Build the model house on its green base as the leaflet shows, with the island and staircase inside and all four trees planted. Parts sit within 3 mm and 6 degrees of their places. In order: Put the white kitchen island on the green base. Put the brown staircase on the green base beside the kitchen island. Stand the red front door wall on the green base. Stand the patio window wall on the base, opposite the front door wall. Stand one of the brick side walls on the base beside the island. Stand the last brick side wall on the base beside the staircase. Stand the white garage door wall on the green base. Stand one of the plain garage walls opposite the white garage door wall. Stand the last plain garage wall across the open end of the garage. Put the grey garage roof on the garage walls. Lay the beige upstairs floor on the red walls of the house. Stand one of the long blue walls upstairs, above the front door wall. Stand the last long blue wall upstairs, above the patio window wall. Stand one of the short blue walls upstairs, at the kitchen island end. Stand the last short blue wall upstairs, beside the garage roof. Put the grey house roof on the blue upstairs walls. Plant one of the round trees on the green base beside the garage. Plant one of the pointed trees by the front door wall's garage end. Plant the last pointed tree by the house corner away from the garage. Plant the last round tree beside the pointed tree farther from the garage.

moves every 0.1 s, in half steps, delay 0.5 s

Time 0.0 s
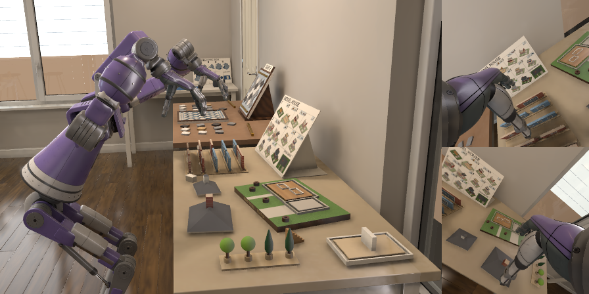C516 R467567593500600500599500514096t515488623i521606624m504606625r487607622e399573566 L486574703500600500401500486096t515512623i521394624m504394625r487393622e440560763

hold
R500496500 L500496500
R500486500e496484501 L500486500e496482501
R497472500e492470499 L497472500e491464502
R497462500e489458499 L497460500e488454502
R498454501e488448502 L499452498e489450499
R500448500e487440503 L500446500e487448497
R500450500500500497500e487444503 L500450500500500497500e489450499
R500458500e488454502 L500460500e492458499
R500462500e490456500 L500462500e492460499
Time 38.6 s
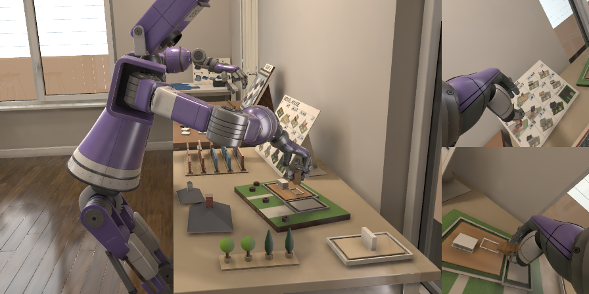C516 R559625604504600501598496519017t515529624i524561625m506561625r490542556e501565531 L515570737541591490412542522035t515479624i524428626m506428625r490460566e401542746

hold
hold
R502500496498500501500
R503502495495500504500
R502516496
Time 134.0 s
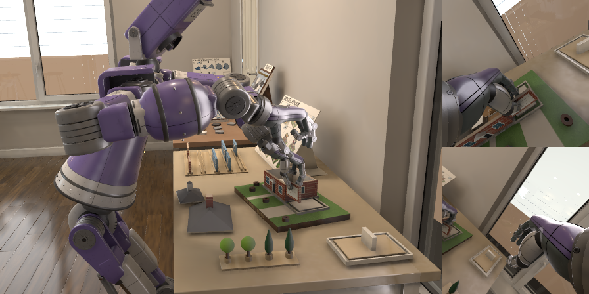C516 R540570496538591519582458539034t515522624i524571626m506571626r490540566e431548463 L552627583506600496404505474004t515462624i524443625m506444625r490457555e510558649

L498502504
L499500506
hold
L500504500504500502500
L500508497507500502500
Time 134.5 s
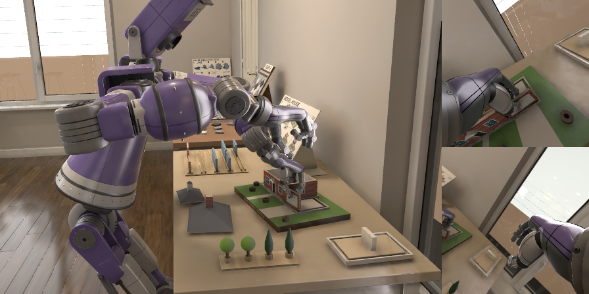C516 R540570496538591519582458539034t515522624i524571626m506571626r490540566e431547463 L552633583506600496404505473004t515462624i524443625m506444625r490457555e509561648

L500506497507500502500
L500504497506500501500
L502504496504500502500
L502504496504500502500
hold
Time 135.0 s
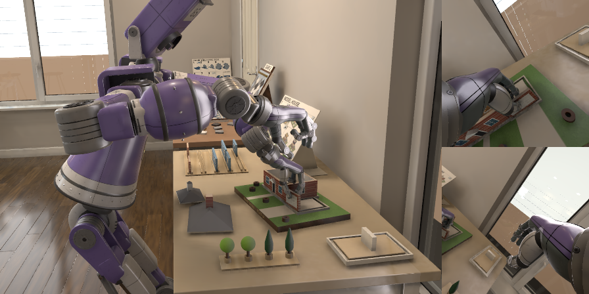C516 R540570496538591519582458539034t515522624i524571626m506571626r490540566e431547463 L552633583506600498404505474004t515462624i524443625m506444625r490457555e509561648

Lt500492498i499504499m500506497
hold
hold
hold
Lt500494498i499503499m500504498
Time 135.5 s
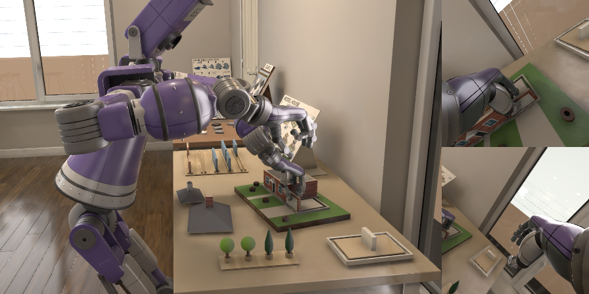C516 R540570496538591519581458539034t515522624i524571626m506571626r490540566e431547463 L552634583504600503404505474004t514462624i524443625m506444625r490457555e510561644

Lt500498500i500501500m500501500
Lt500501500i500499500m500499500
Lt500501500i500499500m500499500
Lt500502500i500498500m500498500
Li500498500m500498500
Li500498500
Lt501502500i500499500m500498500r500502504
L500498500m500498500r500503506
L500486500r500503507
L500470500r500501506
L500450500r500500504e505466506
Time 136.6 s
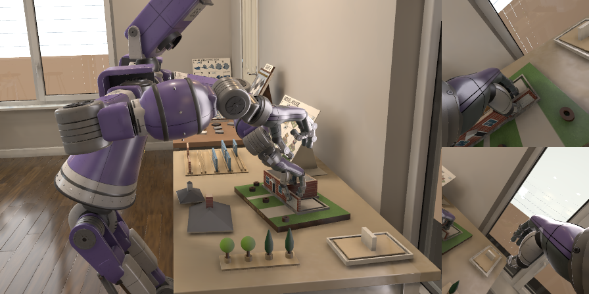C516 R540570496538591519582458539034t515522624i524571626m506571626r490540566e431547463 L552635583504600503404505474009t514465624i523440625m506441625r490457555e510561644

L500436500r500499503
L500452500r500500502
L500480500r500500501
L500494500
hold
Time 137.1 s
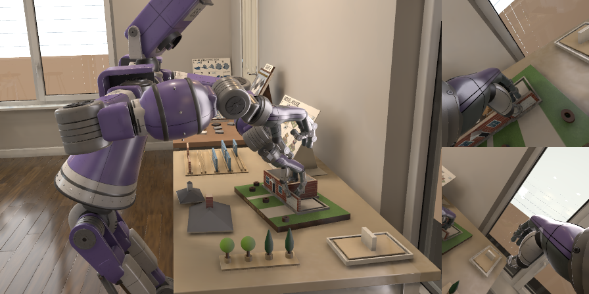C516 R540570496538591519582458539034t515522624i524571626m506571626r490540566e431548463 L552628583505600503404505474012t515467624i523440625m506439625r490460564e510557645

hold
hold
L499488527500498500500t500501500i501499501m500499500
L498478558500496500500t500502500i501498501m500498500
L494478588500492500500e485476577
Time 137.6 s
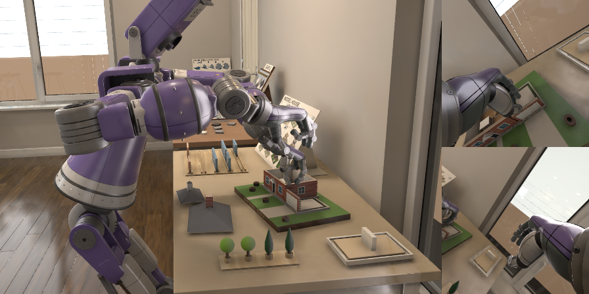C516 R540570496538591519582458539034t515522624i524571626m506571626r490540566e431548463 L552622583504600503404505474012t515467624i523440625m506439625r490460566e511554646

L487482608501488502500t500502500i500498500m500498500e477476589
L482486618501482502500e468482593
L479492620498478501500t500502500i500498500m500498500e459488595
L475494618498474501500e455492588
L471496619501470502500t500502500i500498500m500498500e452494580
L467498615501468502500t500502500e448496573
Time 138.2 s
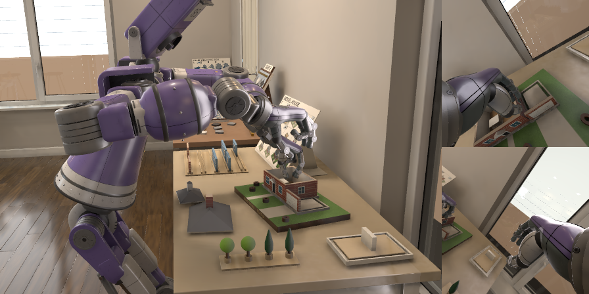C516 R540570496538591519581457539034t515522624i524571626m506571626r490540566e431548463 L551618597505600503405505469016t515469624i524438626m506438625r490460566e507549662

L461498614501464502500i500498500m500498500e445496568
L457500612501460502500t500502500i500498500m500498500e444498561
L454498612500456500500e437500562
L450500610500454500500t501502500i500498500m500498500e435502556
L446502608500452503500e434504549
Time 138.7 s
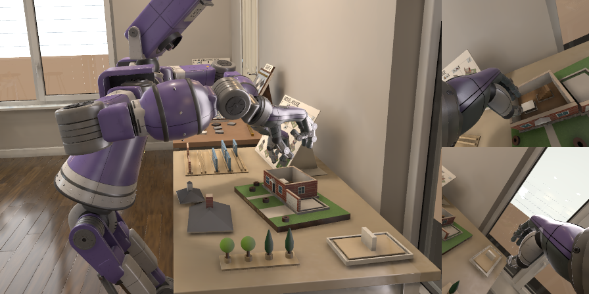C516 R540569496538590519581457539034t515522624i524571626m506571626r490540566e431548463 L544615630503600503415504448021t515471624i524435626m506435625r490460566e494547686

L443502608500448503500e431504546
L441502605501446502500t500501500e432504540
L438504602501442502500e432504534
L434504600500440500500e430506528
L433504598500438500500e429504527
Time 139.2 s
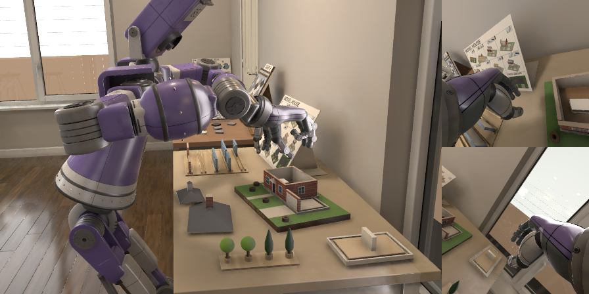C516 R540570496538590519581457539034t515522624i524571626m506571626r490540566e431548463 L532615657502600503438504422025t515473624i524433626m506433625r490460566e480547699

L429506599500436500500e428504522
L429506594500436500500
L429506591500436500500
L425508589498434501500
L428508582500436500500
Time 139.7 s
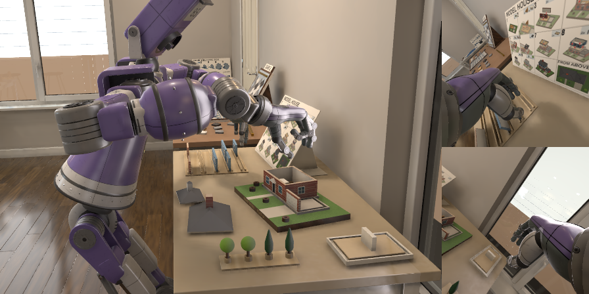C516 R540570496538590519581457539034t515522624i524571626m506571626r490540566e431547463 L515616686500600503486503401028t515475624i524432626m506432625r490460566e460548710

L426508583501434502500
L428508579500436500500
L427510575500434500500
L426512573500434500500
L427514572502436499500
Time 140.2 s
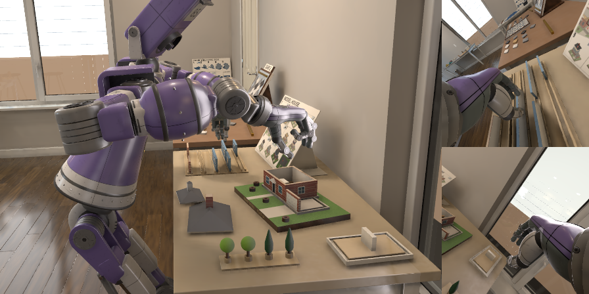C516 R540570496538590519581457539034t515522624i524571626m506571626r490540566e431548463 L493618714499600501552501415028t515475624i524432626m506432625r490460566e437550715

L426516571502436499500
L434518561502442499500
L442522552500448500500
L458524537500462500500
L473522524503476500500
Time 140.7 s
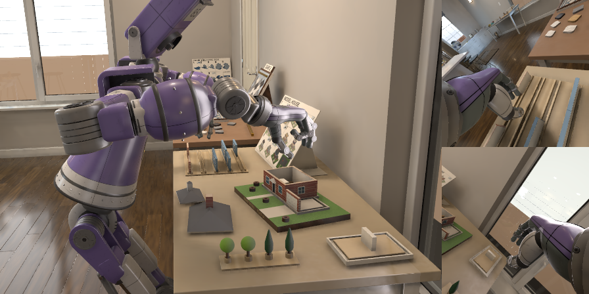C516 R540570496538591519581457539034t515522624i524571626m506571626r490540566e431548463 L473621735499600500592501461028t515475624i524432626m506432625r490460566e427550714

L487514513503490500500
L495504504500498500500
hold
hold
hold
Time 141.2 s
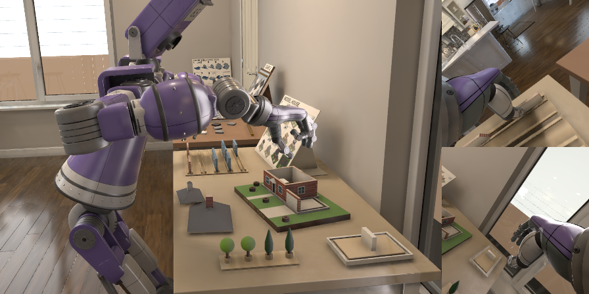C516 R540570496538591519581457539034t515522624i524571626m506571626r490540566e431548463 L458626748500600499600500505028t515475624i524432626m506432625r490460566e425550714

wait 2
L500514497
L502528496500502500500
L502536499
L502540499
L500534500
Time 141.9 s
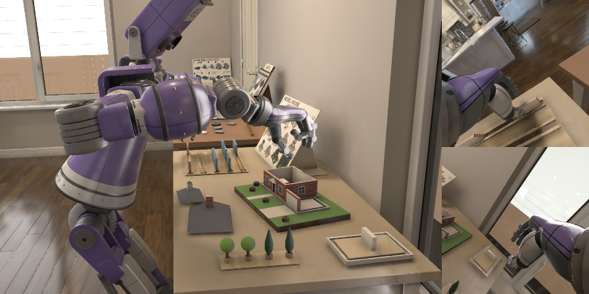C516 R540570496538591519582458539034t515522624i524571626m506571626r490540566e431548463 L456627750500600500600500510028t515475624i524432626m506432625r490460566e426550714

L500522500
L499510498
L500502500
hold
Lt500497500i500504500m500503500
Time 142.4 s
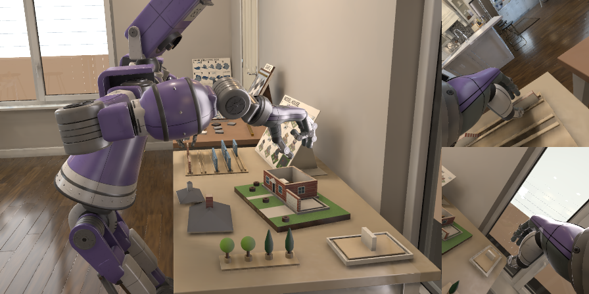C516 R540570496538591519582458539034t515522624i524571626m506571626r490540566e431548463 L457636749500600500600500509028t515475624i524432626m506432625r490460566e429551715

Lt500495500i500506500m500505500
Lt500495500i500507500m500505500
Lt500495500i500507500m500505500
Lt500496500i500507500m500505500
Lt500496500m500505500
Lt500495500m500505500
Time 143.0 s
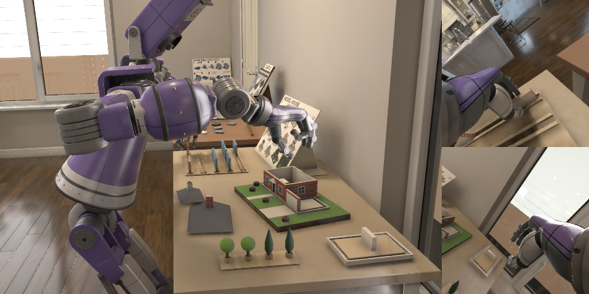C516 R540570496538591519582458539034t515522624i524571626m506571626r490540566e431548463 L457638749500600500600500509023t515472624i524435626m506434625r490460566e431552715

Lt500499499i499501499m500501499
Lt500493498i499506498m500503498r500500499
Lt501489496i498509497m500505497r500500497
Lt501487496m499506498
Li498508497r500500497
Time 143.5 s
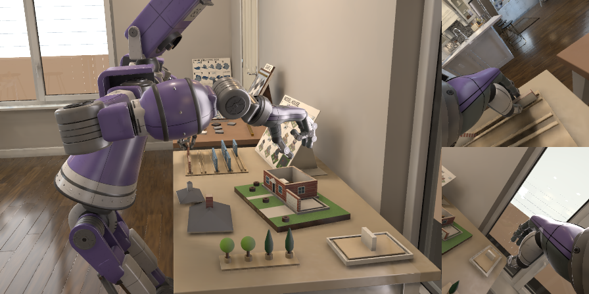C516 R540570496538591519582458539034t515522624i524571626m506571626r490540566e431548463 L457638749500600500600500509008t515466625i524444626m506442626r490460566e431552715

Lm500503499r500500497
Lt501490497i499507498
Lt501491497m500502499r500500497
Lt501492498i499506498
L500492500t500493498i499505498m500501499r500499497
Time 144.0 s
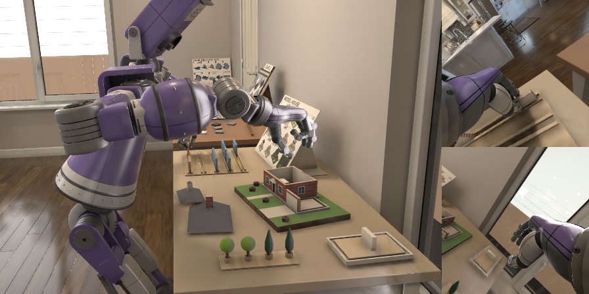C516 R540570496538591519582458539034t515522624i524571626m506571626r490540566e431548463 L456638749500600500600500509004t515464624i523445626m506445624r490460563e431552715

L500480500t500494498
L500454500t500495499i499504499
L500432500m500501500r500498499
L500424500r500499500
L500428500i499503499
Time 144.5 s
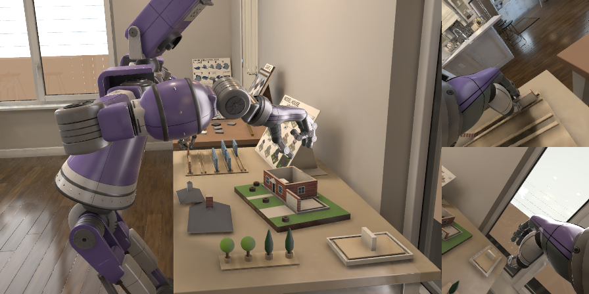C516 R540570496538591519582458539034t515522624i524571626m506571626r490540566e431548463 L456638749500600500600500509004t515464624i524446626m506445624r490460559e431552715

L500454500t501497499r500500501
Lt501498499i500502499m499501499r500500502
Lt501499499i500501499r500501503
L500500500r500501503
Lt502495499i499502499m500501500
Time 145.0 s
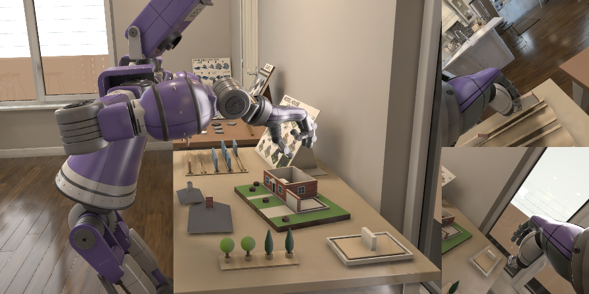C516 R540570496538591519581457539034t515522624i524571626m506571626r490540566e431548463 L457620749500600500600499509005t514464624i524446626m507443625r490458557e423549714

Lt502491498i499504499m500503499r500500499
Lt502488496i499506498m500505498r500499497
Lt501490497
L503500497500502500500t501492498r500499498
L522498482500516500500t501493498m500504498r500499498
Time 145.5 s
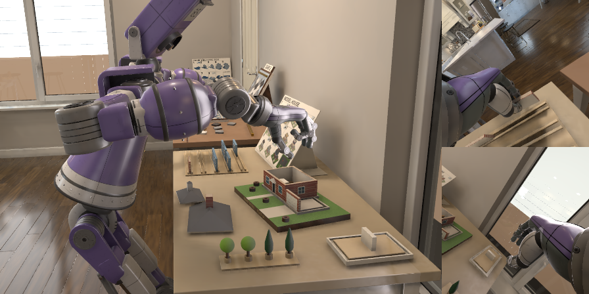C516 R540570496538591519582458539034t515522624i524571626m506571626r490540566e431548463 L457618749500600500600500509006t515466624i524446625m506444624r490459560e422549714

L545496466500532500500i499505498m500503499
L566494451500548500500t501494498
L582494439502560499500i499504499
L588492431502566499500t501495499
L585492431500564500500m500502499r500501501
